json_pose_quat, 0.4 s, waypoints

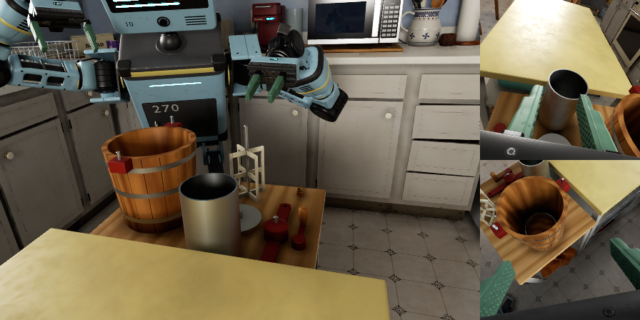R 439 -220 414, 55 33 -77, 63 -77 11, 110. L 638 221 306, 81 -45 -37, -47 -88 4, 40. Base. Camera 1367 116 477, -91 7 -40, 10 99 -5
{"right": {"position": [0.439, -0.220, 0.414], "rotation": [0.062, -0.880, -0.332, -0.334], "gripper": 0.110}, "left": {"position": [0.638, 0.221, 0.306], "rotation": [0.154, 0.806, -0.189, 0.540], "gripper": 0.040}, "base": [0.000, 0.000, 0.000]}

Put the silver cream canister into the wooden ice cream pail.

{"right": {"rotation": [0.063, -0.880, -0.332, -0.334]}, "left": {"position": [0.725, 0.175, 0.262], "rotation": [0.065, 0.912, -0.110, 0.390]}}
